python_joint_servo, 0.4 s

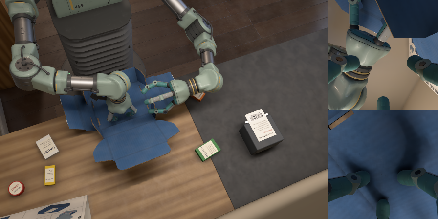R joints 94 14 -98 85 -117 101 99, 529 -25 856, 1 0 -100, -50 87 0, 41, tips 0 -27 145, 25 14 145, -25 14 145. L joints 60 31 -42 72 -77 89 49, 572 74 981, -7 -98 -16, 59 8 -80, 68, tips 0 42 147, 36 -21 147, -37 -21 147. Torso joints 274. Base. Camera 1010 -113 2024, -34 20 -92, 37 93 6
right.servo_j([1.644, 0.244, -1.702, 1.475, -2.041, 1.756, 1.733])
right.gripper.move(0.041)
right.move_thumb(0.000, -0.027, 0.145)
right.move_index(0.025, 0.014, 0.145)
right.move_middle(-0.025, 0.014, 0.145)
left.servo_j([1.038, 0.550, -0.735, 1.250, -1.344, 1.560, 0.856])
left.gripper.move(0.068)
left.move_thumb(0.000, 0.042, 0.147)
left.move_index(0.036, -0.021, 0.147)
left.move_middle(-0.037, -0.021, 0.147)
torso.move(0.274)
base.move(0.000, 0.000, 0.000)

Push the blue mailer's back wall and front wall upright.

right.servo_j([1.628, 0.246, -1.707, 1.468, -2.042, 1.748, 1.728])
right.gripper.move(0.065)
right.move_thumb(0.000, -0.042, 0.149)
right.move_index(0.034, 0.020, 0.149)
right.move_middle(-0.033, 0.020, 0.148)
left.servo_j([1.044, 0.545, -0.738, 1.236, -1.344, 1.566, 0.848])
left.move_index(0.036, -0.021, 0.148)
